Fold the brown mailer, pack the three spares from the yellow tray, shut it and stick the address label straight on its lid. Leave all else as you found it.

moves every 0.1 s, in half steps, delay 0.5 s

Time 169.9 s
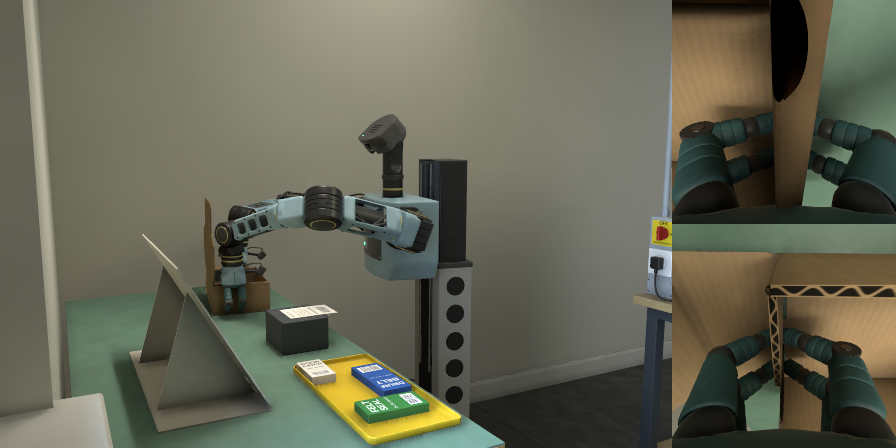C508 R416613705482598495530500405000t517490628i519505625m481505624r481491625e457558778 L428617650499600502529503404007t519515608i519492608m481491607r481515608e491542611

hold
L502524501
L502510501499502497500
R498506499 L502502501501502498500
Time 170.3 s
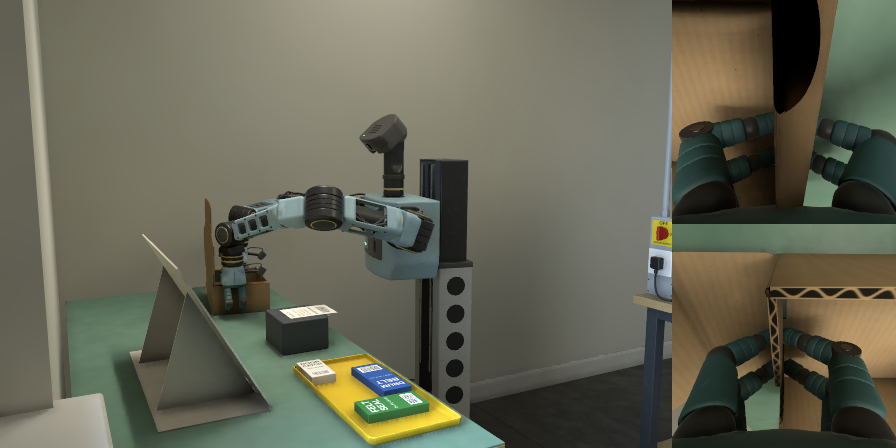C508 R416613705482598495530500405000t517490628i519505625m481505624r481491625e457559778 L428617650499600502530503404007t519515608i519492608m481491608r481515608e491543611

R500504500 L501496503502500501500
R500502500 L501496503500500500500r500499500
R500500500
L502500501
L502504501
L502512501
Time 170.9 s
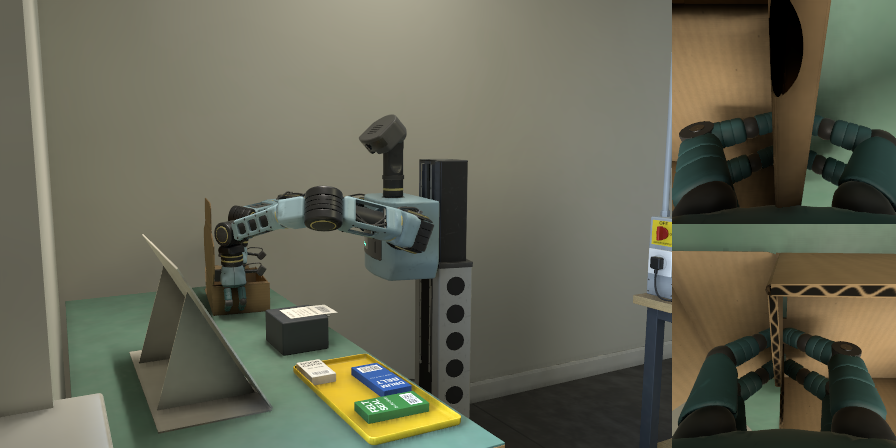C508 R416613705482598495530500405000t517490628i519505625m481505624r481491625e457559778 L428617651499600503529503404007t519515608i519492608m481491609r481515608e491542611

L502518501498500499500
Rt500502499i500498499m500496498r500504498 L502526501496500498500
L502530501
L502530501496500498500i500500501
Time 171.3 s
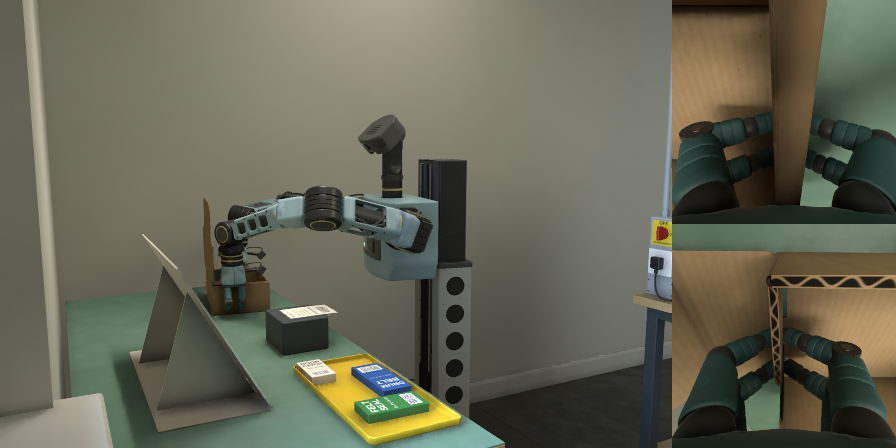C508 R416613705482598495530500405000t517490628i519505625m481505624r481491625e457558778 L428617651499600504529504404008t519516609i519492608m481491609r481515608e492542610

L503532499
hold
hold
Li500500499
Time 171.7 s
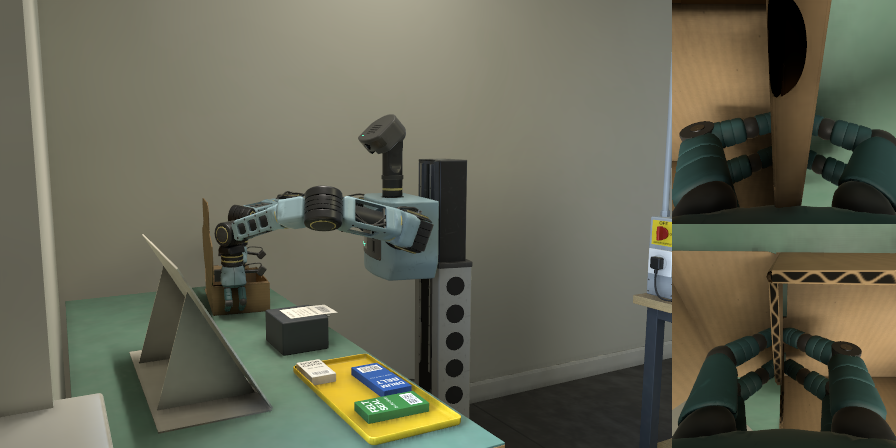C508 R416612705482598495530500405000t517490628i519505625m481506624r481490625e457558778 L428618651499600503529503404007t519515608i519492608m481491609r481515608e491543611

hold
hold
hold
Rt500498501i500502502m500501501r500500501
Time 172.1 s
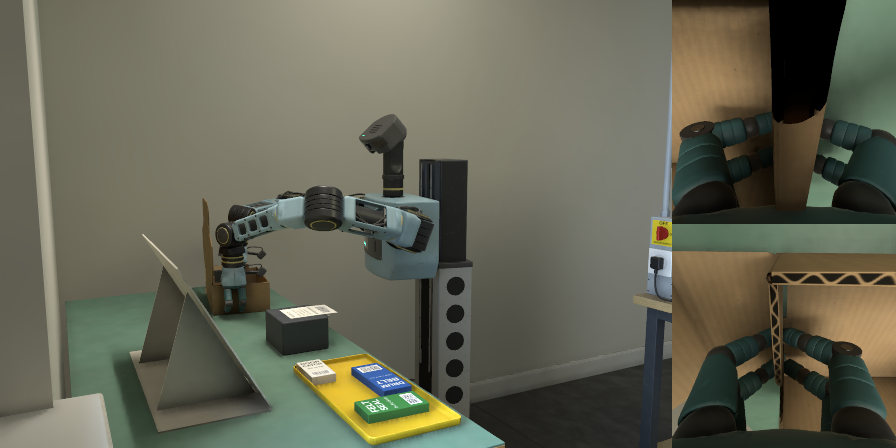C508 R416613705482598495530500405000t517490628i519505625m481505624r481490625e457558778 L427618651498600502529502404008t519515608i519492609m481491609r481515608e491543611

Rt500482506i500519508m500517508r500484507
Rt501465507i500542510m500541511r500462509
Rt501454502i500551505m500551507r500453505
Rt501456498i500545499m500547500r500456499
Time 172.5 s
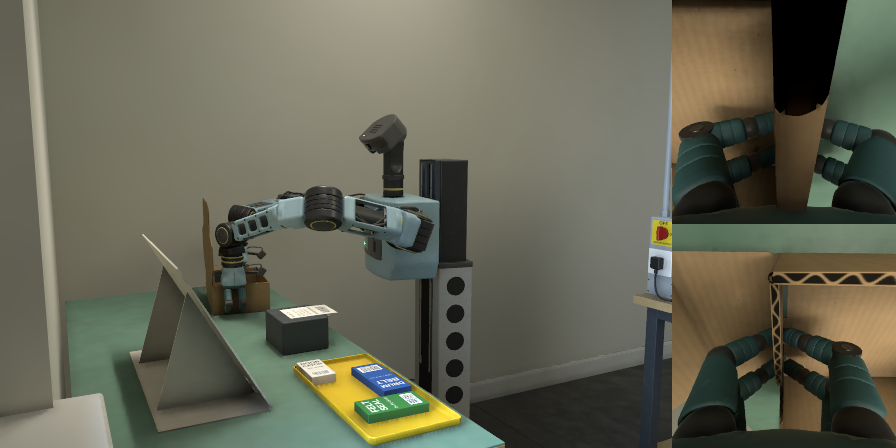C508 R416613705482598495530500405000t517490628i519505625m481505624r481490625e457558778 L428618651499600502529502404008t519515608i519491608m481491609r481515608e491543611

Ri500534496m500530496
Rt500488497i500525494r500485497
Ri500516495
Ri500508498 Lt500499500i500501500m500501499
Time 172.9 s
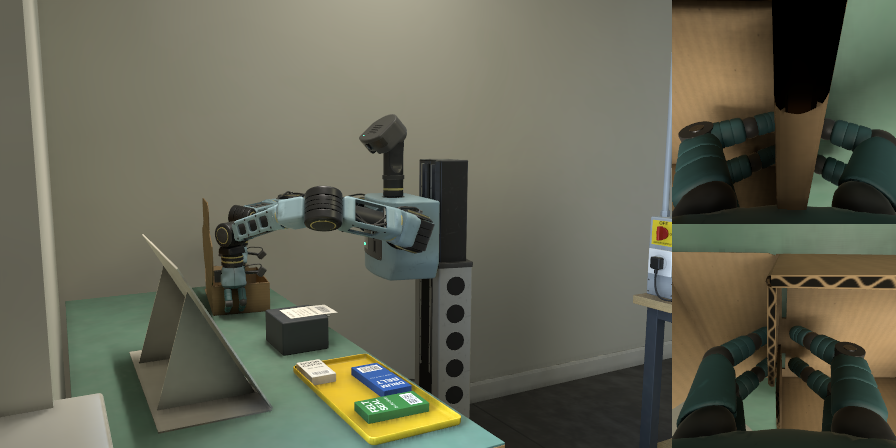C508 R416612705482598495530500405039t518471634i519526634m481527633r481470634e457558778 L428618651499600502529502404008t519515608i519491608m481491609r481515608e491543612

R498472499501500492500i500500501 L503526499t500495497i500507495m500507494r500492495
R496434498506502481500i500496501m500501500 L503522499t500489492i500515488m500515487r500484488
R492404510509502478500i500496501 L503518499t500485487i500519480m500519480r500479480
R483390525511502485500 L502512501t500486488i500518481m500518481r500480481
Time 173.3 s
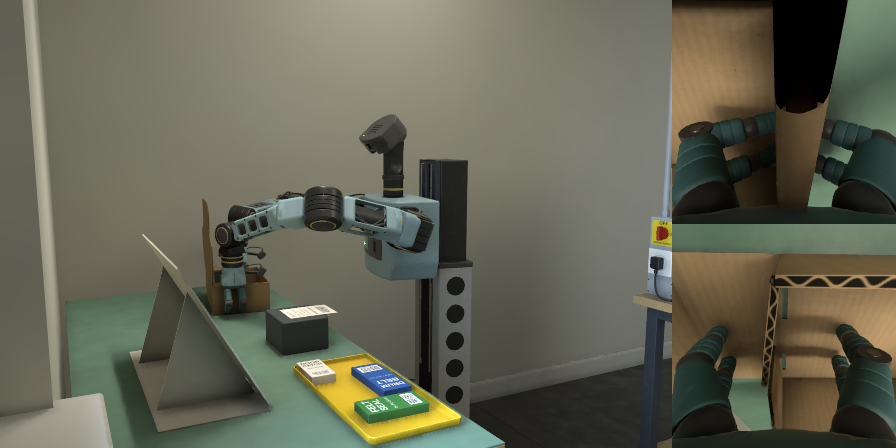C508 R416613705482598494530500405112t518435631i519565631m481564631r481435631e457559778 L428618651499600502529502404008t519515608i519491608m481491609r481515608e491543611

R474400552509502493500i500499500 Lt500487489m500517482
R465416574508500497500 L502510501r500481482
R458440595507500499500
R456458605509500499500
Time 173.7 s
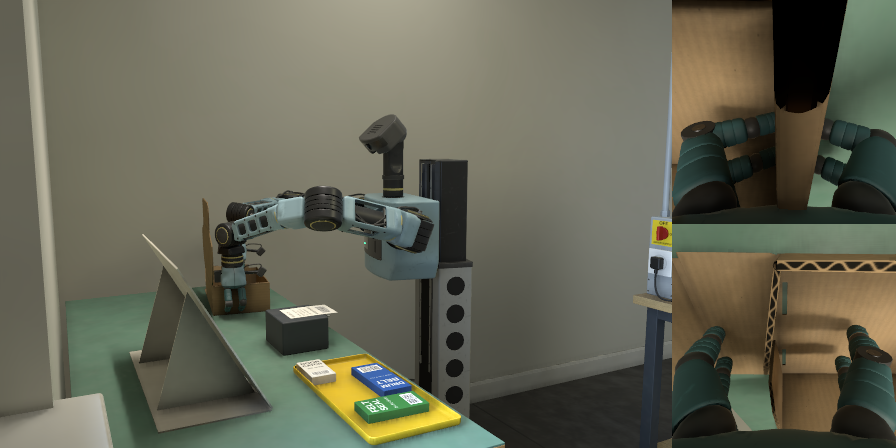C508 R416607705488599496530500405112t518434631i519568631m481566631r481434631e456555775 L428618651499600502529502404003t519513607i519494607m481494607r481513607e491543611

R456474612509502499500
R455488613509502499500
R457500614509502499500
R457510614509500499500
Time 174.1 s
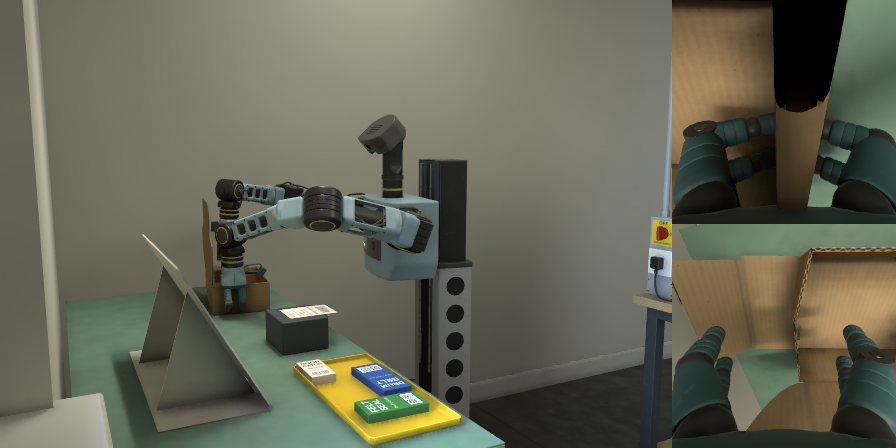C508 R411590715494600501529503404112t518434631i519566631m481566631r481434631e458549777 L428618651499600502529502404003t519513607i519494607m481494607r481513607e491542611

R458522611511500500500
R460536607511500500500
R465554596511500500500
R470572583509502499500
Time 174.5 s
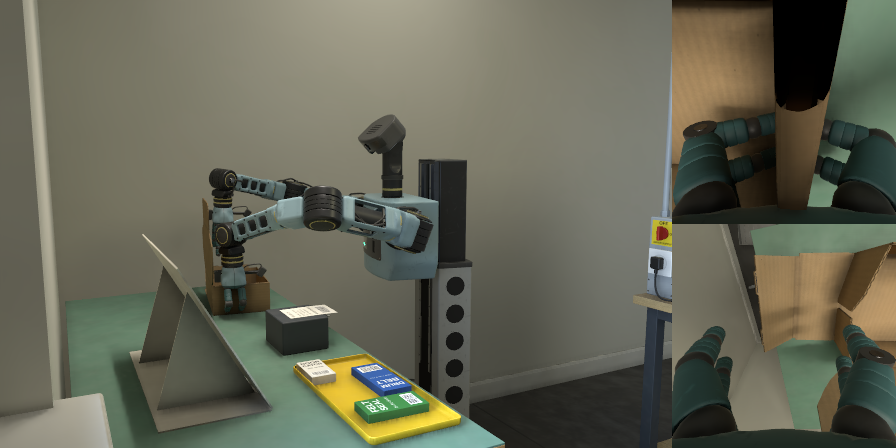C508 R403585734494600506529507404112t518434631i519566631m481566631r481434631e460548784 L428618651499600502529502404003t519513607i519494607m481494607r481513607e491542611

R482592553509502499500
R494606519508502501500
R506592481508500501500
R516564450
